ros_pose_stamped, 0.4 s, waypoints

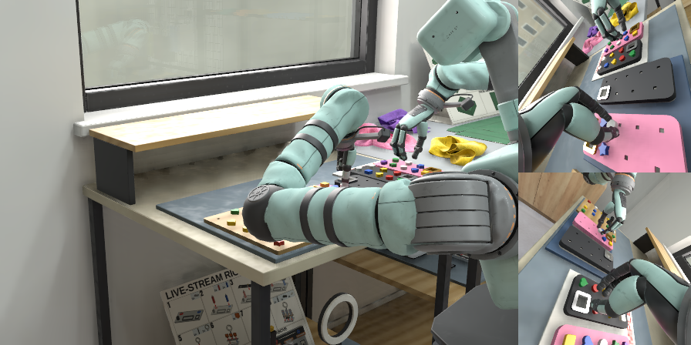R 517 -315 85, 1 2 -100, 49 87 2, 15, tips 12 25 104, 18 53 105, 3 53 106. L 541 -94 67, 1 -1 -100, -61 79 -2, 6, tips 12 -25 105, 13 -50 106, 5 -37 54. Base. Camera -217 1031 479, 64 -72 -28, -75 -66 0
right_pose: {position: {x: 0.5169, y: -0.3147, z: 0.0853}, orientation: {x: 0.256, y: 0.967, z: 0.009, w: 0.002}}
right_gripper: {position: 0.0154}
right_thumb: {thumb_x: 0.0124, thumb_y: 0.0253, thumb_z: 0.1044}
right_index: {index_x: 0.0176, index_y: 0.0535, index_z: 0.1055}
right_middle: {middle_x: 0.0033, middle_y: 0.0531, middle_z: 0.1055}
left_pose: {position: {x: 0.5406, y: -0.0940, z: 0.0671}, orientation: {x: -0.321, y: 0.947, z: -0.007, w: 0.004}}
left_gripper: {position: 0.0062}
left_thumb: {thumb_x: 0.0124, thumb_y: -0.0248, thumb_z: 0.1048}
left_index: {index_x: 0.0130, index_y: -0.0498, index_z: 0.1060}
left_middle: {middle_x: 0.0055, middle_y: -0.0375, middle_z: 0.0543}
base: {forward: 0.0000, left: 0.0000, turn_left: 0.000}

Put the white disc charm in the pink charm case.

right_pose: {position: {x: 0.5171, y: -0.3142, z: 0.0851}, orientation: {x: 0.256, y: 0.967, z: 0.009, w: 0.002}}
right_gripper: {position: 0.0159}
right_thumb: {thumb_x: 0.0123, thumb_y: 0.0253, thumb_z: 0.1043}
right_index: {index_x: 0.0176, index_y: 0.0529, index_z: 0.1053}
right_middle: {middle_x: 0.0034, middle_y: 0.0530, middle_z: 0.1052}
left_pose: {position: {x: 0.5382, y: -0.0967, z: 0.0593}, orientation: {x: -0.320, y: 0.947, z: -0.009, w: 0.003}}
left_gripper: {position: 0.0000}
left_thumb: {thumb_x: 0.0128, thumb_y: -0.0322, thumb_z: 0.1031}
left_index: {index_x: 0.0141, index_y: -0.0427, index_z: 0.1034}
base: {forward: 0.0000, left: -0.0002, turn_left: 0.000}
